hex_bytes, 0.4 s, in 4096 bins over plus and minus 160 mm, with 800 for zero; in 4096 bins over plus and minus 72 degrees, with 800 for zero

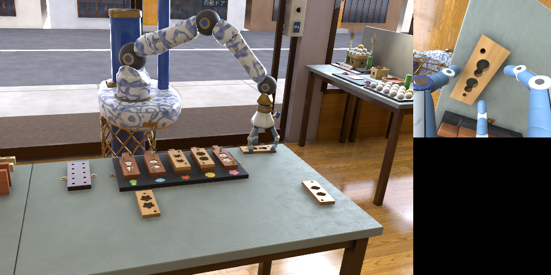R 247 636 1510, -1 100 1, 22 1 -97, 84, tips 0 -50 147, 43 25 147, -44 25 147. Base. Camera 664, 2 37 93, 100 -5 0

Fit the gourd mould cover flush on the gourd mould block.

8047FD87280080080068B800800800800800800800800800800800800
